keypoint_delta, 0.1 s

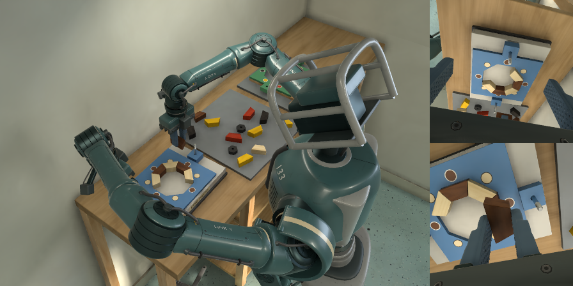R -113 979 1016, 0 100 0, 65 0 76, 25. L -238 883 748, 17 96 23, -80 0 61, 110. Base. Camera 1139, 0 70 71, 100 0 0

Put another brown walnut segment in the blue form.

R475508447516500516482500480 L500500500500500500500500500 B500500500
